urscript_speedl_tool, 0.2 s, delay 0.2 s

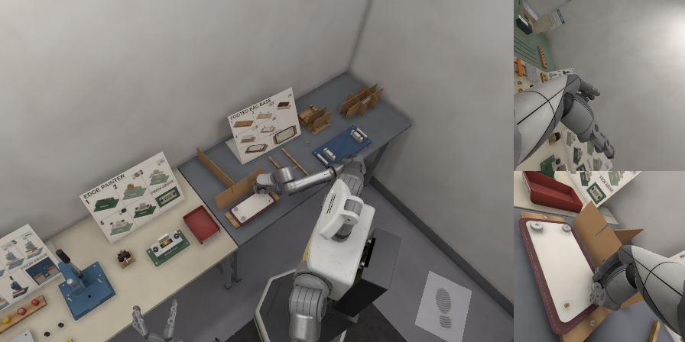R 99 1690 973, 1 100 2, -96 1 29, 23, tips 15 29 134, 26 68 136, 6 70 135, -11 47 60. L -271 1247 280, -19 -17 97, 98 -2 19, 104, tips 9 10 133, 25 -112 135, 7 -113 135, -11 -113 131. Base. Camera 1735, 4 84 54, 100 -4 0

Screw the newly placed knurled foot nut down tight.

speedl(in_tool([-0.005, -0.003, 0.002, 0.02, 0.01, -1.61]), a=5) # right
rq_move(194) # right
set_thumb([0.000, 0.000, 0.000]) # right
set_index([0.000, 0.000, 0.000]) # right
set_middle([0.000, 0.000, 0.000]) # right
set_ring([0.000, -0.004, 0.011]) # right
speedl(in_tool([0.000, 0.000, 0.003, 0.00, 0.00, 0.00]), a=5) # left
rq_move(0) # left
set_thumb([0.000, 0.000, 0.000]) # left
set_index([0.000, 0.000, 0.000]) # left
set_middle([0.000, 0.000, 0.000]) # left
set_ring([0.000, 0.000, 0.000]) # left
set_base([0.000, 0.000, 0.00])
